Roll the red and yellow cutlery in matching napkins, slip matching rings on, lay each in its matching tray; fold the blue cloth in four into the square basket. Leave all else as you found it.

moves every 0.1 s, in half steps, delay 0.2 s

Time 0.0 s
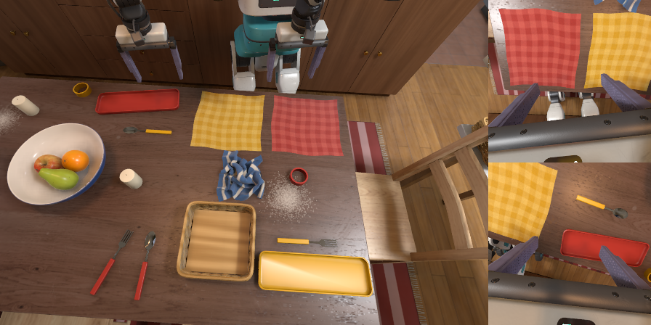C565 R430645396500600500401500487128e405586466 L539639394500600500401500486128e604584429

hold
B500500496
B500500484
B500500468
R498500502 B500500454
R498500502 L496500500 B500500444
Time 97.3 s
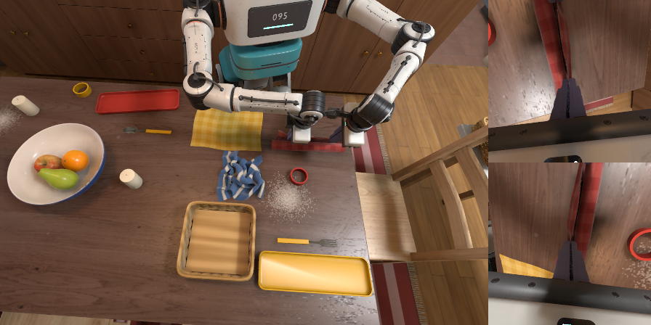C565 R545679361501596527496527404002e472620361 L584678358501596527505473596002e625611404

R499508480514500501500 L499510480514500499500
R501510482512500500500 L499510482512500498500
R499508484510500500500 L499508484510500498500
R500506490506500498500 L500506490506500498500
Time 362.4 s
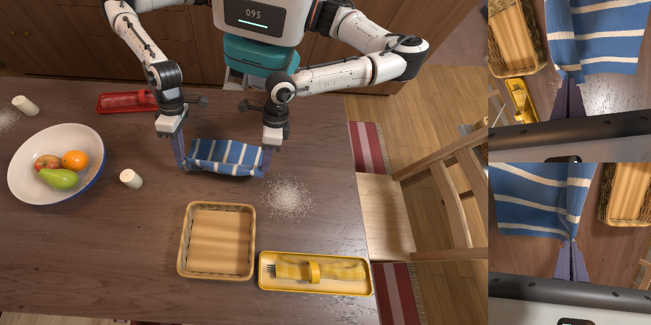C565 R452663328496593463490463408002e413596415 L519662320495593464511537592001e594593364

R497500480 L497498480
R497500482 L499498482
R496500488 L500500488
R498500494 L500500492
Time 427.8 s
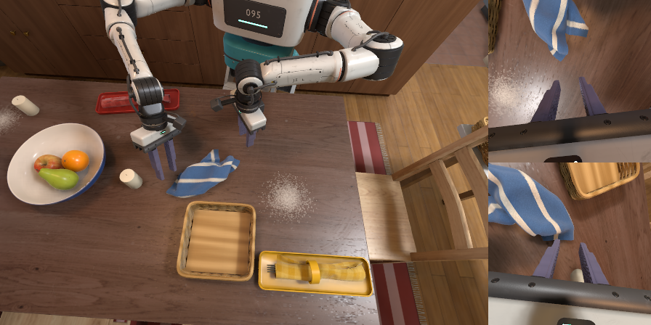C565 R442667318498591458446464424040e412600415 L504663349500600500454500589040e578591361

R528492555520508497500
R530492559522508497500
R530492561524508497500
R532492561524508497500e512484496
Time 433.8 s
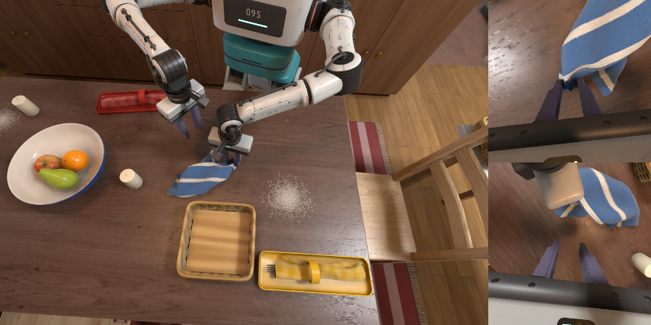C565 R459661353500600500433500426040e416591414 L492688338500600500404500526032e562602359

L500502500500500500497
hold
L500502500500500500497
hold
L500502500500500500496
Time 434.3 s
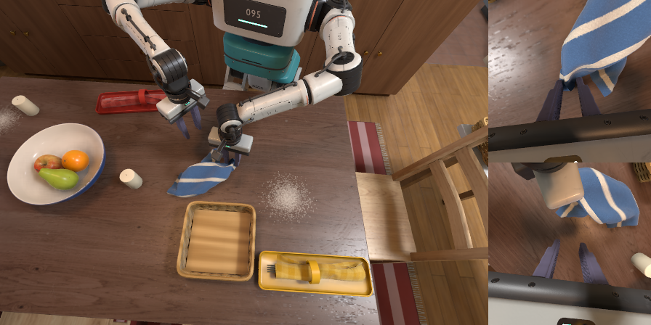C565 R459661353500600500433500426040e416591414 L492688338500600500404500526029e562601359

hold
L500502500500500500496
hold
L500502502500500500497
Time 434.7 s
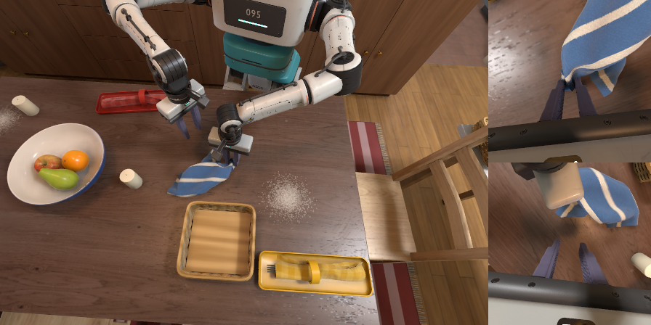C565 R459661353500600500433500426040e416591414 L492688338500600500403500526022e561601359

hold
hold
L500502500500500500496
hold
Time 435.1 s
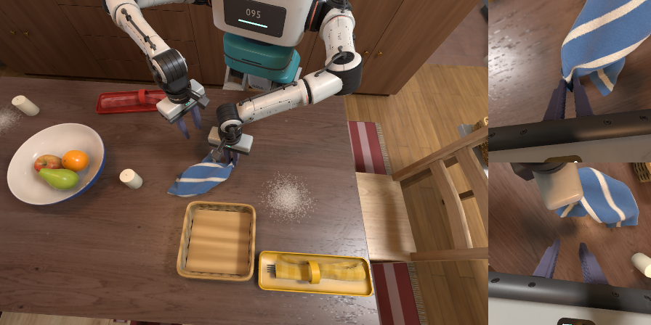C565 R459661353500600500433500426040e416591414 L492688339500600500403500526015e562601359

L500502500500500500494
L500502500500500500494
hold
hold
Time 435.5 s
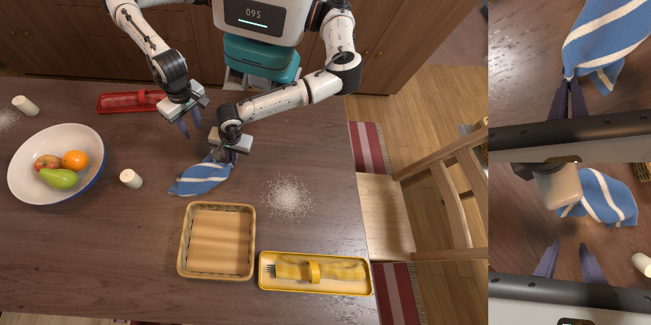C565 R459661353500600500433500426040e416591414 L492688339500600500403500526006e562601359

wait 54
R500500500500504500500 L500500500
R500500500500510500500 L502496500
R500500500500516500500 L504488500
R500500500500524500500 L504480500500502500500
R500500500500530500500e504492500 L506476500500504500500
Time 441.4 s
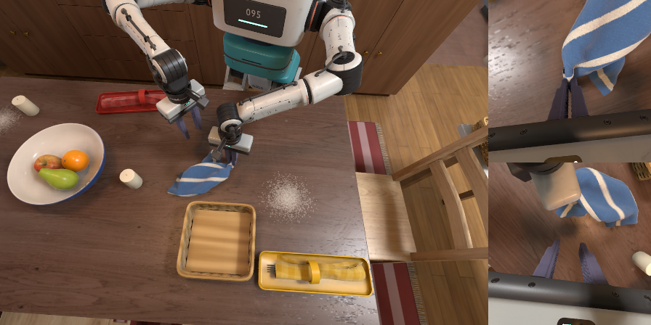C565 R459661353500600500430500428040e416591414 L492688339500600500403500526006e562601359

R500500500500532500500 L508476498500506500500
R502500500500532500500 L512480498500512500500
R502502500500532500500 L516486499500518500500
R502504500500532500500 L520488499500522500500
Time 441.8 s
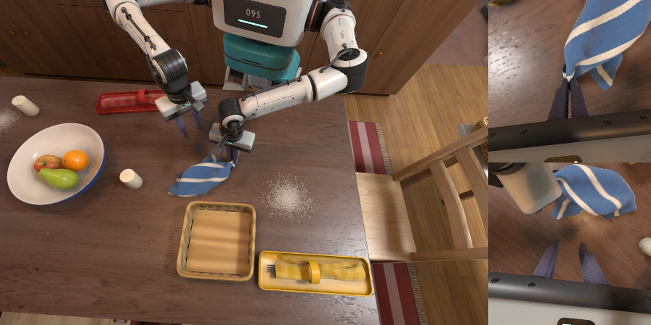C565 R459661353500600500417500445040e416590415 L494683338500600500404500529006e564599360

R502502500500532500500 L522490499500524500500
R502502500500532500500e504492500 L520490497500526498500
R502502500500532500500 L520490497500526498500
R502502500500532500500 L520490499502526500500e522490503
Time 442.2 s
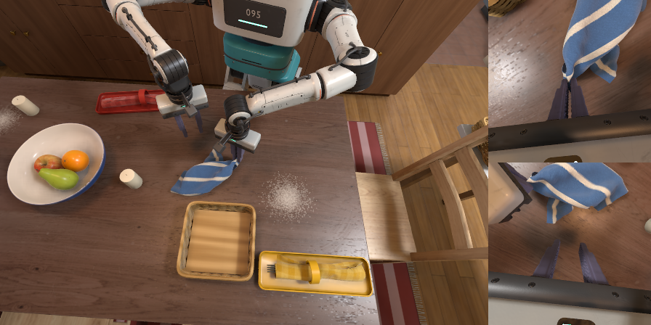C565 R460661353500600500405500467040e417590415 L498680338500600500410500544006e569598359

R504502500500532500500 L522490499502526500500
R502502500500532500500 L522490497500526500500
R502502500500532500500 L522490497500526500500
R504504498500532498500e506492498 L520492499500526500500
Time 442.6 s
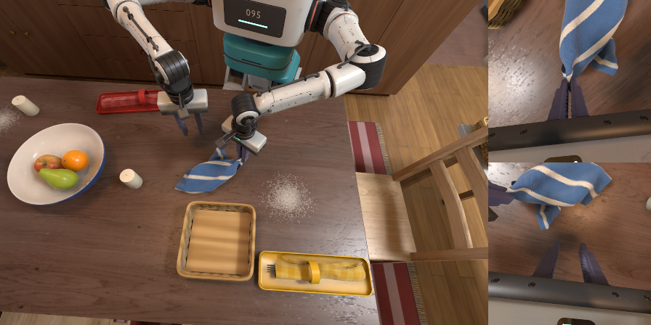C565 R460662353500600500400500492040e417589415 L502678338500600500421500561006e573596360

R506504498500532498500 L520494499500526500500
R508504498500532500500 L520498499500524500500
R510506498500532500500 L520500499500524500500
R510506496500532500500 L520500499500524498500
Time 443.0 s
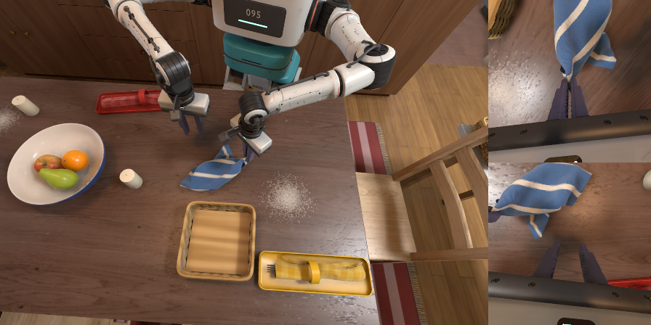C565 R461662353500600500402500517040e418587414 L507676337500600500435500576006e578596360

R510506498500532500500 L520500499500524498500
R510506498500532500500 L520500499500524500500
R510506498500532500500 L522500499500524500500
R510506496500534500500e512494496 L522500499500524500500
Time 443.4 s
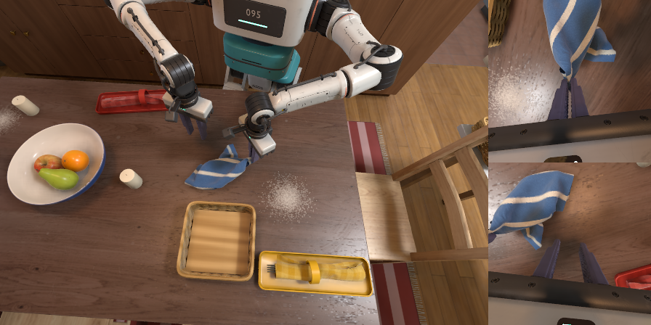C565 R463664352500600500409500542040e420587413 L512676337500600500451500587006e582597360

R510506496500534500500e512492496 L518500501500524500500e518496505
R510506496500532500500e510496496 L518500499500522500500
R510506496500532500500e510498494 L518500499500522500500
R514508497500532500500e512498494 L518502499500520500500
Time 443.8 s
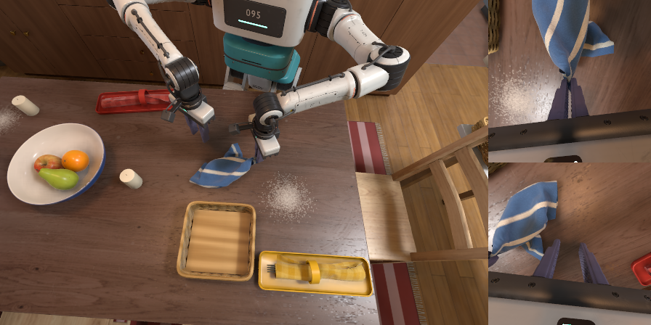C565 R466665352500600500423500564040e423586412 L516676337500600500468500595006e586597361

R518510495500532500500 L516500501500518500500
R518510495500532500500 L514500501500518500500
R518512495500532500500 L514500499500516500500
R518512493500532500500 L514500501500516500500
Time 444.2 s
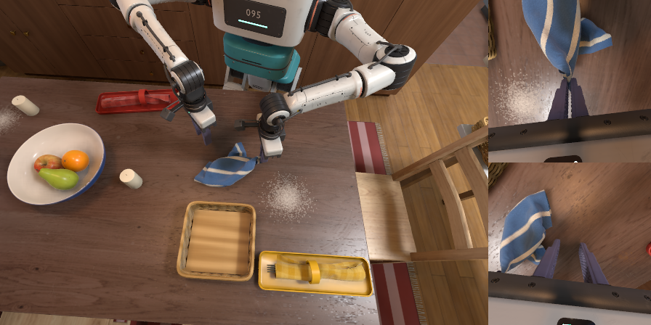C565 R469667351500600500441500581040e426586411 L520676337500600500483500599006e590598361

R518510493500530500500 L514500501500516500500
R516508495498528500500 L512500498500514500500
R514508495498526500500 L510500498500514500500
R512506496500520500500 L508500500500510500500
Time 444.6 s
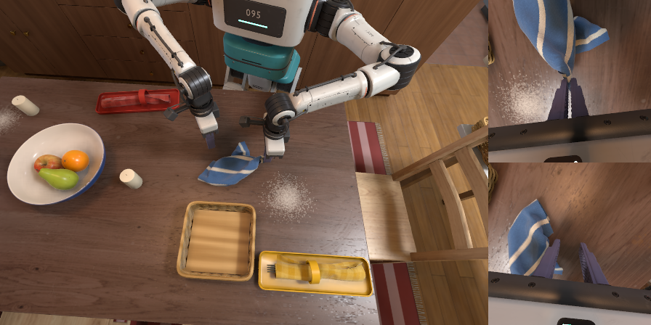C565 R473669349500600501463499593040e429587409 L523676337500600500496500600006e593598362

R508504498500512498500e508496498 L506500500500506500500
hold
R500500500500500500500
hold
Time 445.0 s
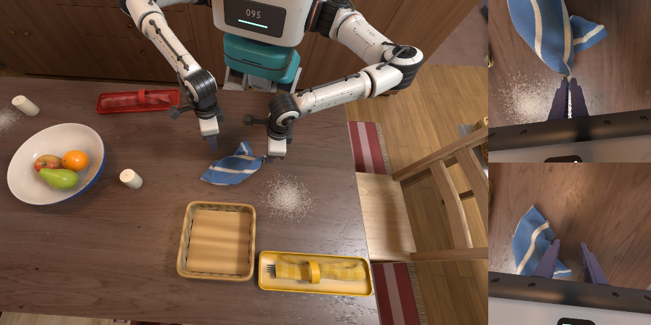C565 R475671349500600500478500598040e432587408 L525676337500600500504500600006e595599363

hold
L498498496500502500500
R502500502 L494498492500508500500
R506500502500498500500 L492496488500514500500
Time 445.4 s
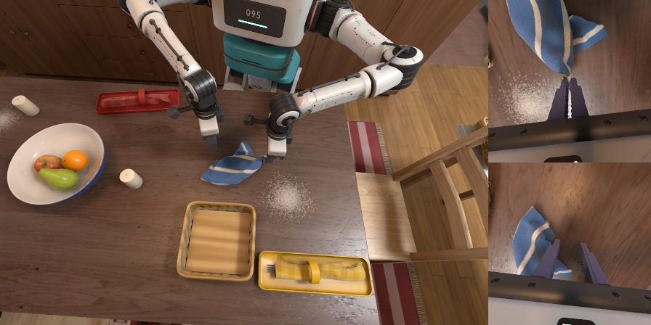C565 R475671349500600500478500598040e432586408 L525676337500600500504500600006e595599363

R510500504 L489494482500520500500
R512500504500496500500 L487492477500526500500
R512500504500496500500 L485492475498528500500e476494495
R512500506500496500500 L485492475498528500500
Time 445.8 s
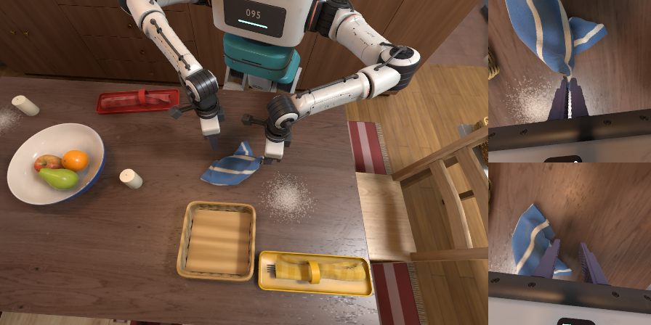C565 R477671349500600500477500597040e432586408 L523675334500600501515500599006e593599362

R512500506500496500500 L483492475500530500500
R514500505500496500500 L485494475500530500500
R516502505500496500500 L485494473498528500500
R520504505500496500500 L485494473498528500500
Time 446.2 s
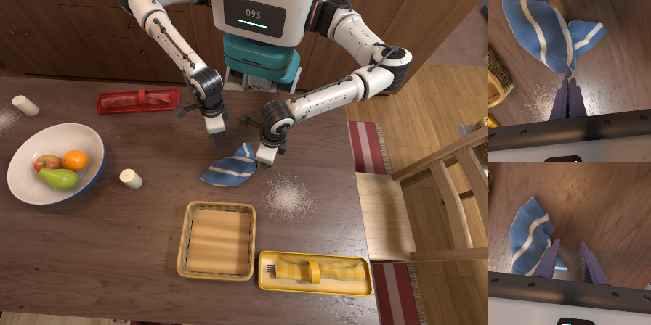C565 R479671350500600500474500597040e433586407 L520673328500600500537500593003e587599361

R522504505500496500500 L487496475500530500500
R524504505500496500500 L487498475500530500500
R524504505500496500500 L487498475498528500500
R524506503500494500500 L485498475498528500500
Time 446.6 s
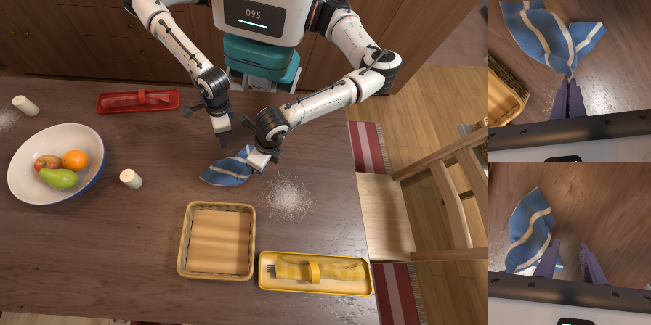C565 R483671351500600500471500596040e435586407 L517672323500600500557500582003e582600359

R526506503 L487496475500530500500e470500497
R526506503500496500500 L489498476500528500500e474498499
R526506503500496498497 L489498478498526502500
R530512503500496498500 L491500484498520500500
